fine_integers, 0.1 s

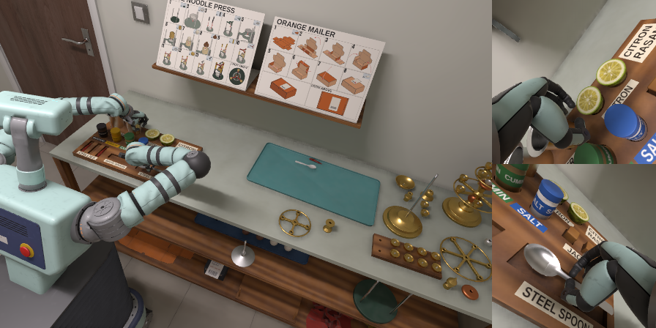R 525 -92 37, 1 7 -100, 99 -10 0, 0, tips 14 28 91, 16 44 92, 5 38 54. L 660 49 107, 0 1 -100, -99 16 1, 11, tips 15 -23 91, 14 -56 92, 5 -37 62. Base. Camera -267 -723 1056, 69 19 -70, 35 -93 9
52512,-9227,3721,-23004,-20755,-779,36,1426,2804,9087,1616,4440,9214,523,3759,5449,65990,4949,10736,-20289,23939,168,1112,1458,-2253,9077,1440,-5597,9202,533,-3653,6234,0,0,0

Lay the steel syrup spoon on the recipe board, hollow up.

52435,-9196,2559,-23049,-20615,-880,0,1529,3288,8880,1685,3980,8934,524,3770,5453,65978,4916,10757,-20286,23942,165,1111,1462,-2229,9088,1437,-5592,9195,532,-3658,6250,-2,2,1
